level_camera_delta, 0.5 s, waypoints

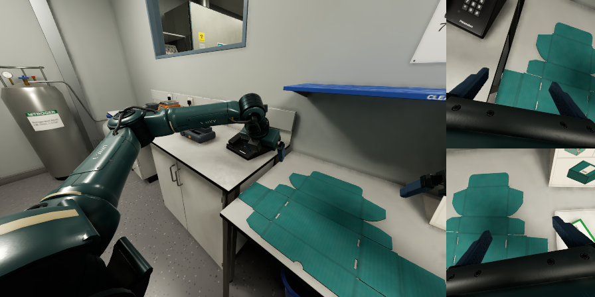R 483 249 237, 29 81 51, 87 0 -50, 110. L 148 250 468, 37 82 43, 76 -1 -64, 110. Base. Head 35 27. Camera 444, 0 45 89, 100 0 0

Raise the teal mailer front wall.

R500500499500500500500 L500500499500500500500 B506510502
